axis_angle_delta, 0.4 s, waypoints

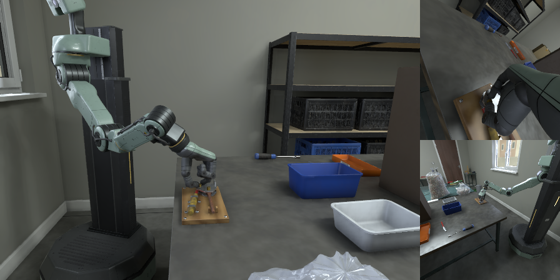R 315 675 32, 5 13 -99, -79 61 4, 2, tips 21 40 129, 25 69 130, 8 54 76, -13 51 68. Base. Camera 1058 904 361, -94 -26 -22, -26 96 1

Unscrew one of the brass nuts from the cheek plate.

position: 0.2 -0.1 -0.1; rotation: 0.06 0.13 -0.99 33.9; gripper: 0.5; thumb: 0.1 -0.1 0.0; index: -0.1 0.4 0.0; middle: 0.0 -0.1 0.5; ring: 0.0 -0.2 0.4
